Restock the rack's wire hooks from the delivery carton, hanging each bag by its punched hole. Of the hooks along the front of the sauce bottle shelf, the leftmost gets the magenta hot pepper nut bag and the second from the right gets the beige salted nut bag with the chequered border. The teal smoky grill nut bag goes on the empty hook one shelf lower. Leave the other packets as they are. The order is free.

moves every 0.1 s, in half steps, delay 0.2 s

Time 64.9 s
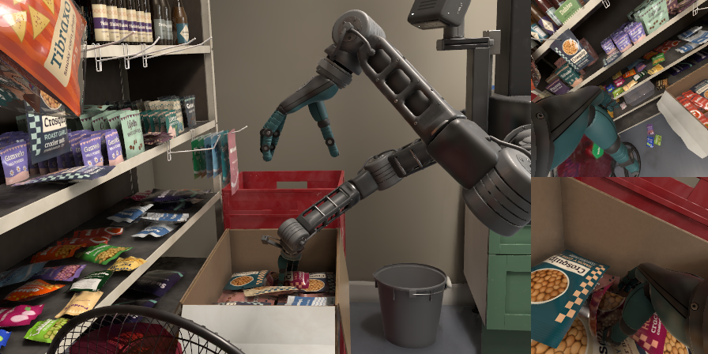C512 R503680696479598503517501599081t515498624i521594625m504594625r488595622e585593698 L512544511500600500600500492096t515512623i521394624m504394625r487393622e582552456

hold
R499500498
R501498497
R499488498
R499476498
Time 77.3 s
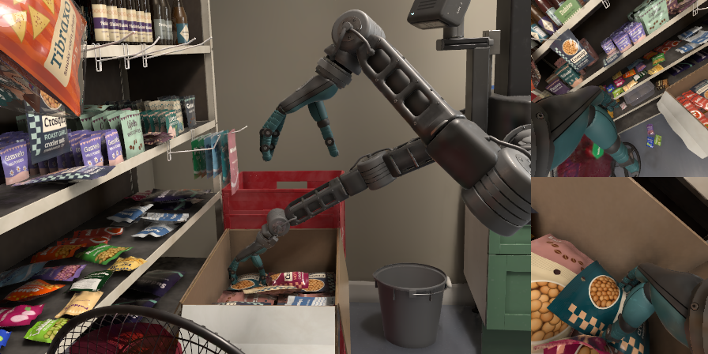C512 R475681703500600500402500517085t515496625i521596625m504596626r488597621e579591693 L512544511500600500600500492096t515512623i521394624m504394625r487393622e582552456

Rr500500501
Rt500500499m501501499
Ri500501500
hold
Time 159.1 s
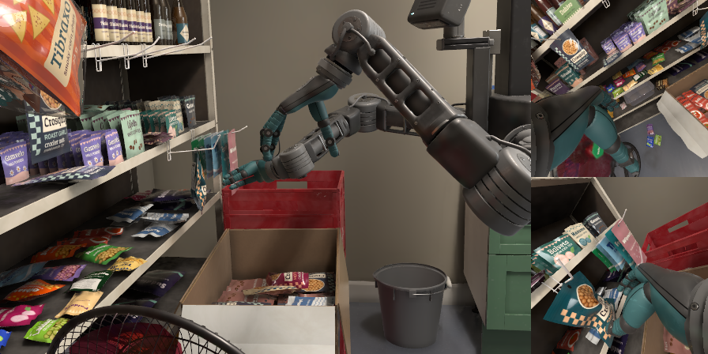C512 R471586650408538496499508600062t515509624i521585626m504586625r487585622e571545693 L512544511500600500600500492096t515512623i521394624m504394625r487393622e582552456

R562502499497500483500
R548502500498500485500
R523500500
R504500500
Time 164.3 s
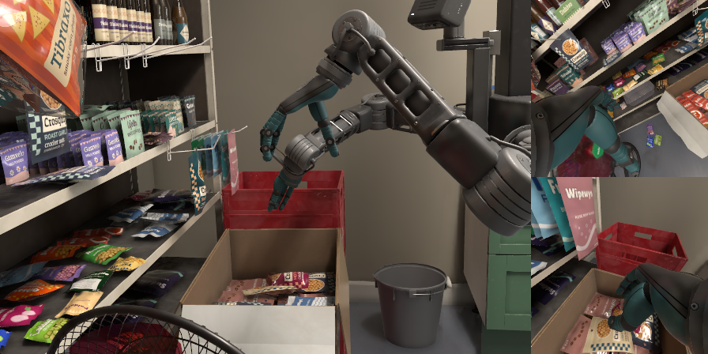C512 R498614676461592499513507599045t515517624i521577626m504577625r487578622e582548706 L512544511500600500600500492096t515512623i521394624m504394625r487393622e583552455

R509586543501502474500
R505590536501502478500
R503588533501502481500
R504584530500502484500
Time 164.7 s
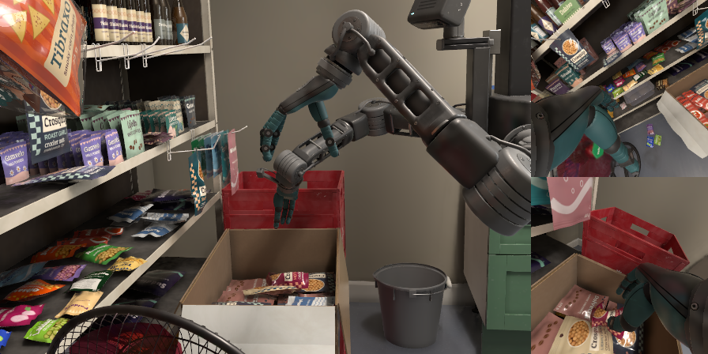C512 R502632686482598500516503599046t515517624i521577626m504577625r487578622e579555704 L512544511500600500600500492096t515512623i521394624m504394625r487393622e583552455

R503574529500502488500
R502564524501500490500
R500556521501500490500
R500548516499502491500
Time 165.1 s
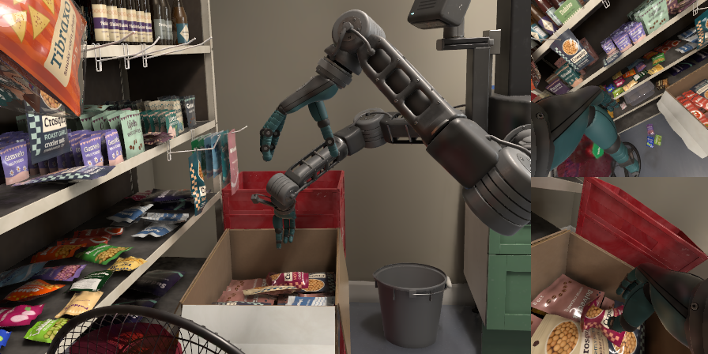C512 R503649692494600500517501598046t515516624i521577626m504577625r487578622e576563700 L512544511500600500600500492096t515512623i521394624m504394625r487393622e583552455

R501538513499502494500
R501520509500500496500
R502506503
R500500500
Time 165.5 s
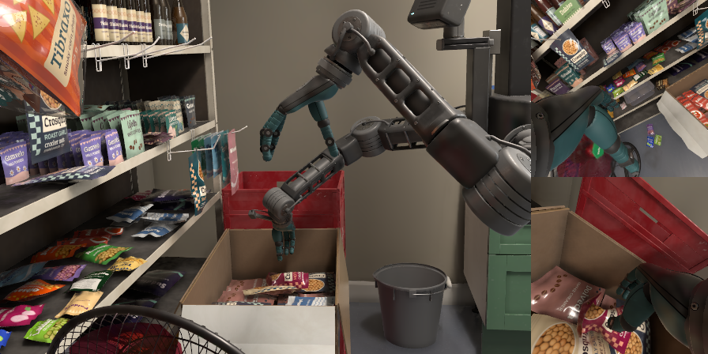C512 R503659695500600500518500598046t515516624i521577626m504577625r487578622e574567697 L512544511500600499600500492096t515512623i521394624m504394625r487393622e583552455

hold
R500502500
R497514499
R494528501501500502500
R493534500
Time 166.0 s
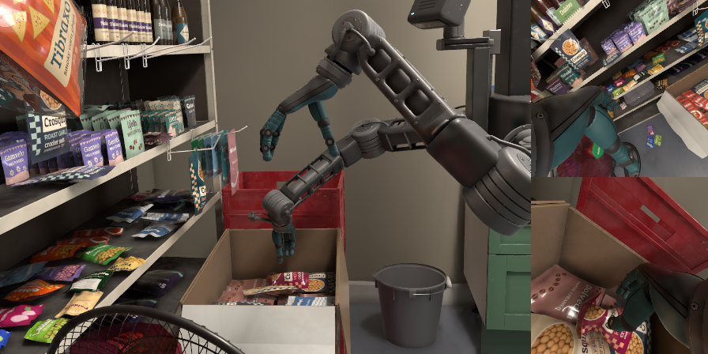C512 R503659696500600500518500598046t515516624i521577626m504577625r487578622e574568696 L512544511500600500600500492096t515512623i521394624m504394625r487393622e583552455

R493536500
R493534500
R491536501
R489534502
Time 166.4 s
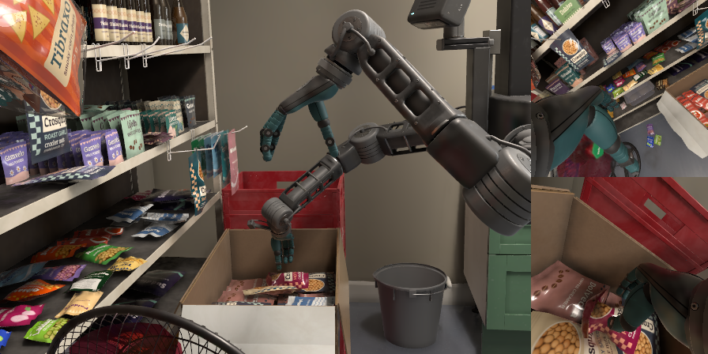C512 R502667696500600500518500598046t515516624i521577626m504577625r487578622e572573693 L512544511500600500600500492096t515512623i521394624m504394625r487393622e583552455

R485532502
R479524503
R472516504
R467510507
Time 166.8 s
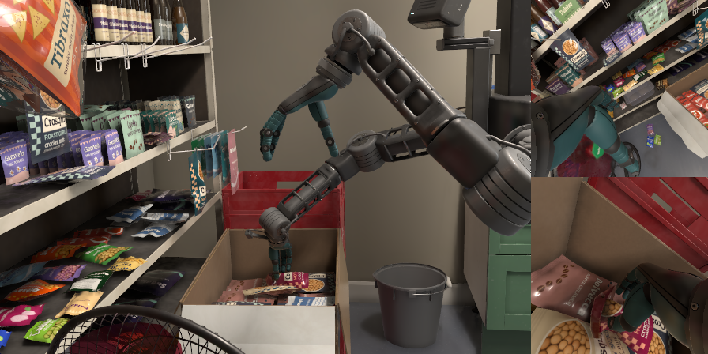C512 R499674696500600500518500598046t515516624i521577626m504577625r487578622e569578687 L512544511500600500600500492096t515512623i521394624m504394625r487393622e583552455

R464506509
R466504508
R473502506
R484500505
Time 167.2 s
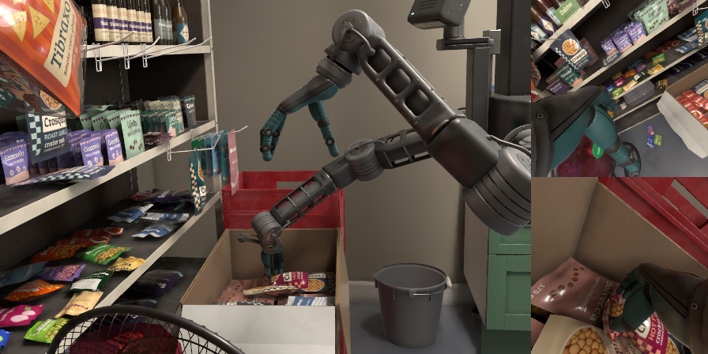C512 R492676698500600500518500598046t515516624i521577626m504577625r487578622e566583677 L512544511500600499600500492096t515512623i521394624m504394625r487393622e583552455

hold
hold
R500500500
hold
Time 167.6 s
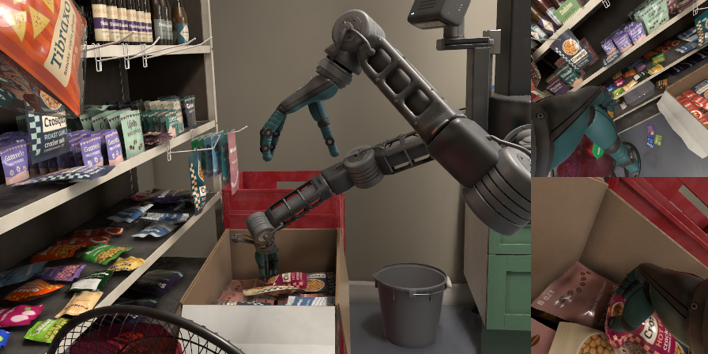C512 R489676699500600500518500598045t515516624i521577626m504577625r487578622e565585673 L512544511500600500600500492096t515512623i521394624m504394625r487393622e583552455

hold
hold
R498500501
R494502501
R489504502498500501500
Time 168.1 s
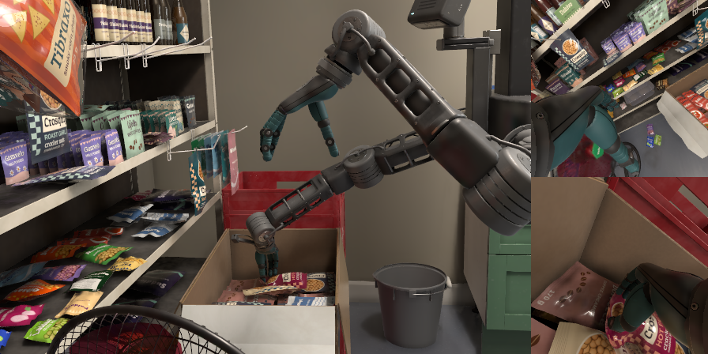C512 R489676699500600501518500598045t515516624i521577626m504577625r487578622e565585673 L512544511500600500600500492096t515512623i521394624m504394625r487393622e583552455

R489504502
R489504502
R491504501
R496504500e500522447
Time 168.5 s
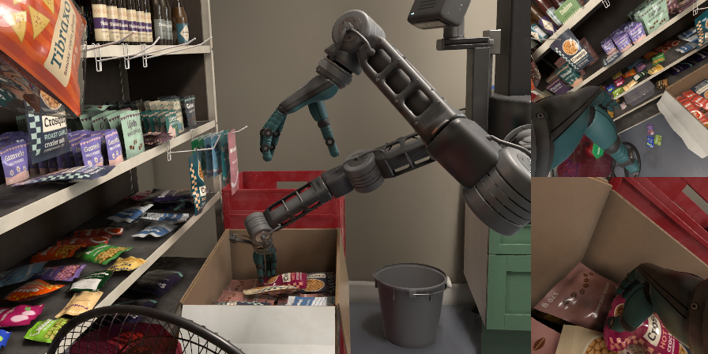C512 R487677699500600500518500598045t515516624i521577626m504577625r487578622e564588666 L512544511500600500600500492096t515512623i521394624m504394625r487393622e583552455

Re501514469
Rt500501500
hold
hold
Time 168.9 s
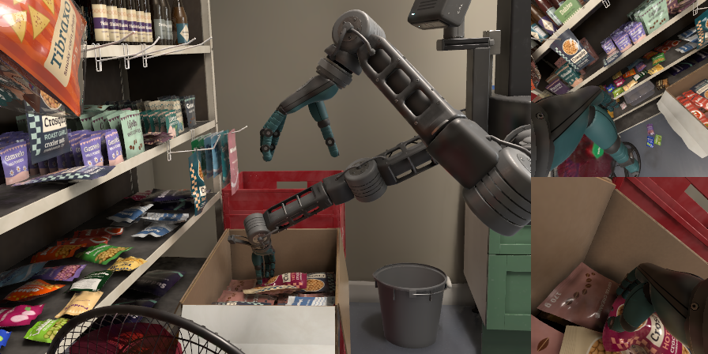C512 R486678699500600500518500598045t515517624i521577626m504577625r487578622e564591659 L512544511500600500600500492096t515512623i521394624m504394625r487393622e582552456

hold
hold
Rt501500500
hold
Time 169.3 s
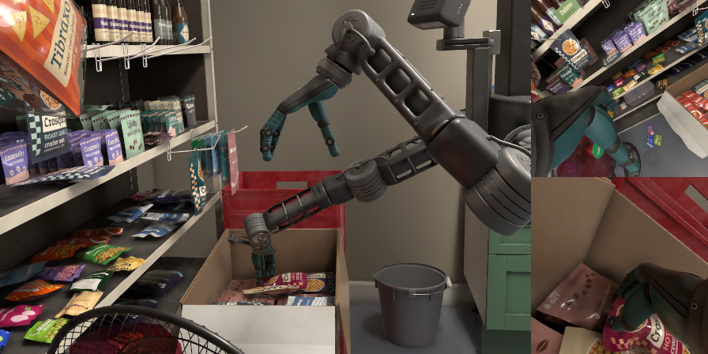C512 R486678699500600500518500598045t515517624i521577626m504577625r487578622e564591659 L512544511500600500600500492096t515512623i521394624m504394625r487393622e582552456

hold
Rt501499501
hold
Rt501499500
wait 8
Rt499500500
Rt499500500
hold
Rt501500500
Rt501500500
hold
hold
hold
hold
hold
hold
hold
R496502500500500504500e501486534
R496504500503500510500e504472567
R499504505504500511500
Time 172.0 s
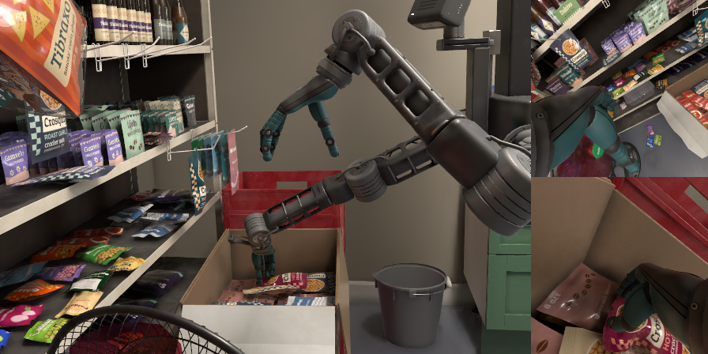C512 R486678699499600500518500598045t515517624i521577626m504577625r487578622e564590661 L512544511500600500600500492096t515512623i521394624m504394625r487393622e582552456

R499504503503500512500
R497504499501500513500t501500500
R496506500501500513500
R495508503502500511500
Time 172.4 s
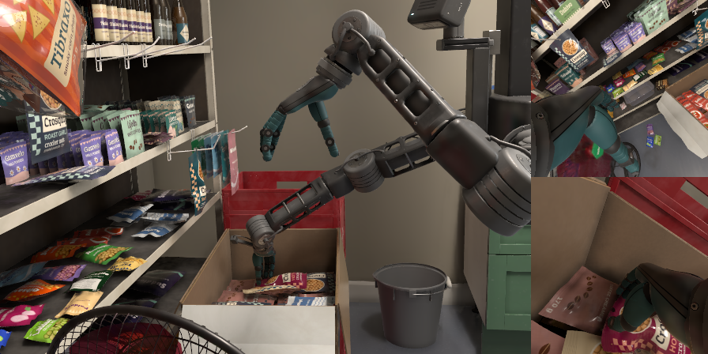C512 R485679700490599502518499598045t515517624i521577626m504577625r487578622e565586673 L512544511500600500600500492096t515512623i521394624m504394625r487393622e583552456

R494508501501500509500
R496508500501500509500
R494508501502500508500
R500500500500500500500
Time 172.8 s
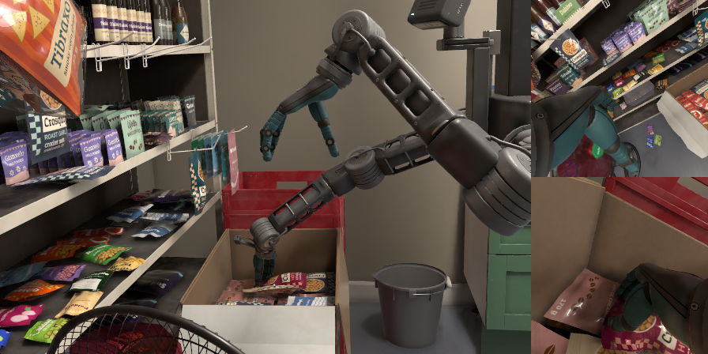C512 R484680700483598503518500598045t515517624i521577626m504576625r487578622e566585675 L512544511500600500600500492096t515512623i521394624m504394625r487393622e583552456

R502498496500500500500
Rm501502501
hold
hold
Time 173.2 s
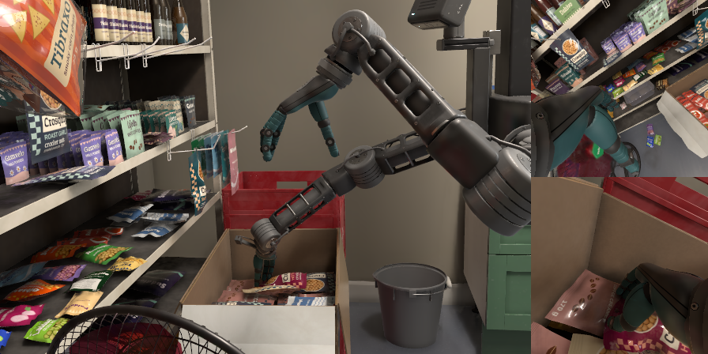C512 R484680700480598504518500598045t515517624i521577626m504576625r487578622e566585676 L512544511500600500600500492096t515512623i521394624m504394625r487393622e582552456

hold
hold
Rm499501500
hold
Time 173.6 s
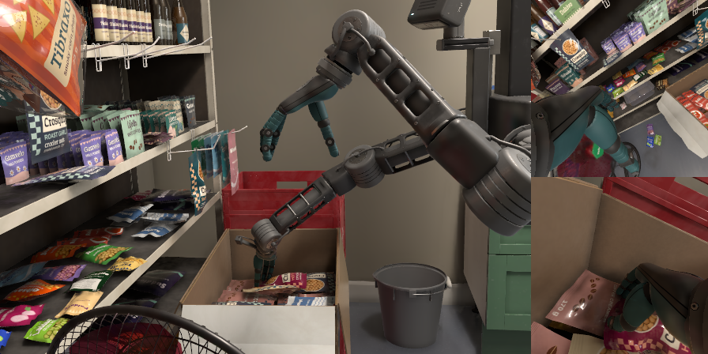C512 R484680700480598504518500598045t515517624i521577626m504577625r487578622e566585676 L512544511500600500600500492096t515512623i521394624m504394625r487393622e583552456

hold
hold
hold
hold
Rm500501501
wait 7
R499502503499500503500m501500500
R494500506500500507500
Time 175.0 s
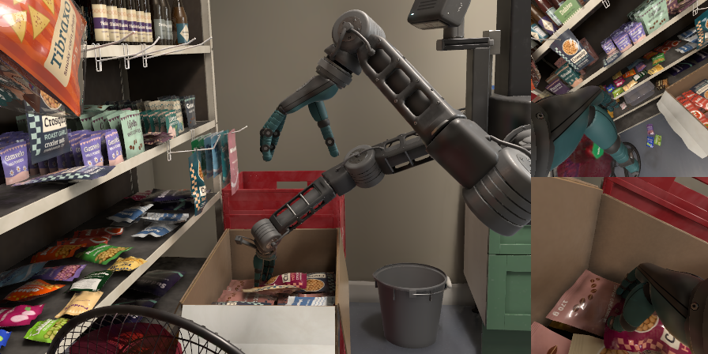C512 R484680700480598504518500598045t515517624i521577626m504577626r487578622e566585676 L512544511500600500600500492096t515512623i521394624m504394625r487393622e583552456

R489500509501500509500
R484498509502500508500t499500500m500501500
R484498509501500506500
R483498507500498507500
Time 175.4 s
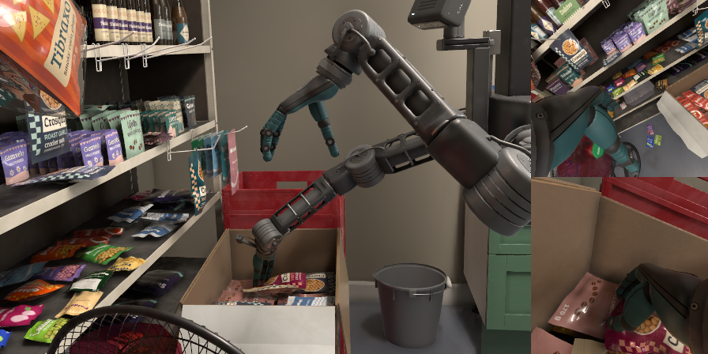C512 R482680701476597505518500598045t515517624i521577626m504576625r487577622e566585676 L512544511500600500600500492096t515512623i521394624m504394625r487393622e582552456

R484496509501500509500
R485496511502500508500r501500500
R484498509502500508500
R484498509501500506500
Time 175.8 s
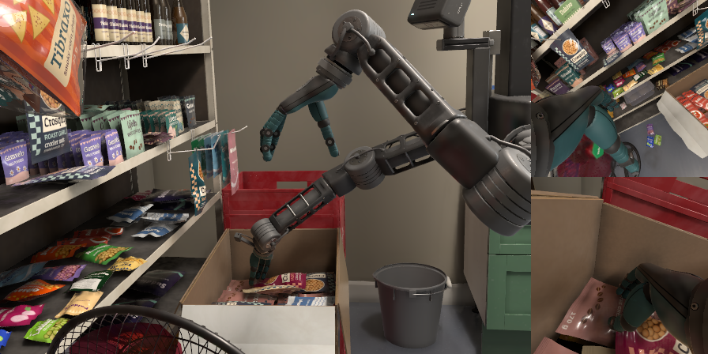C512 R479679703471595505518500598045t514517624i521577626m504577625r487577622e566586674 L512544511500600500600500492096t515512623i521394624m504394625r487393622e583552456

R490498506501500506500
R495498503t501500500
hold
hold
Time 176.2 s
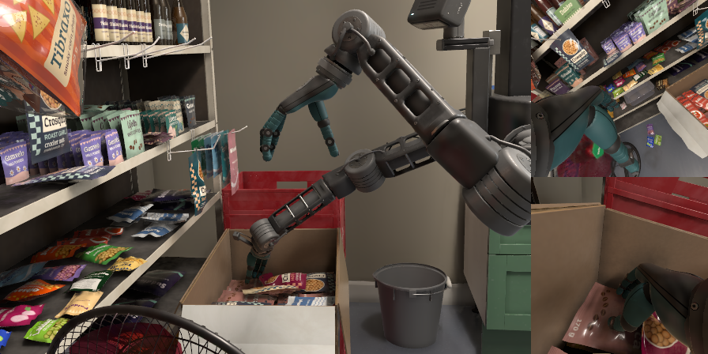C512 R476679704467594506518500598045t515517624i521577626m504577625r488577622e566587673 L512544511500600500600500492096t515512623i521394624m504394625r487393622e582552456

hold
hold
hold
R501484502498500497500t500495500i500505500m500504500r499505500
R504466500498500492500t500490500i500509500m500509500r499509500
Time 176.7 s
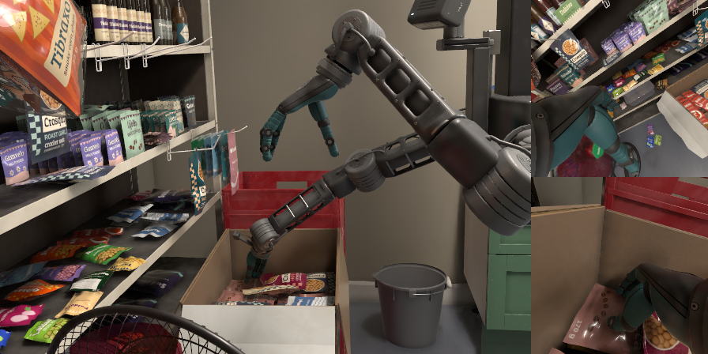C512 R476678705467594506518500598045t515517624i521577626m504577625r488577622e566587673 L512544511500600500600500492096t515512623i521394624m504394625r487393622e582552456

R514458496497500488500t500491500
R528462493497500483500r500505500
R542470489496500481500
R550480487495500480500
